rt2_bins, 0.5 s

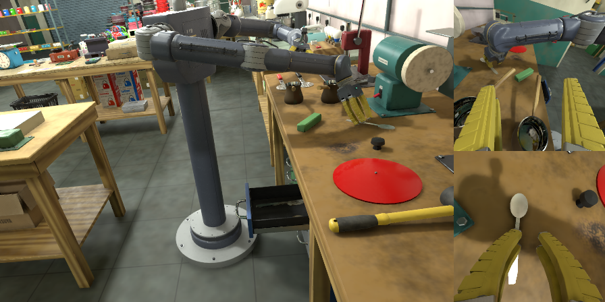R 827 56 355, 52 -24 -82, -22 -97 14, 30. L 500 232 531, 44 -85 -30, -79 -52 32, 110. Camera 1073 -1153 885, -54 70 -46, 82 56 -12

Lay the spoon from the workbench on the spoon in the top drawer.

0 144 104 128 127 128 198 188 128 128 128 128 128 128 0
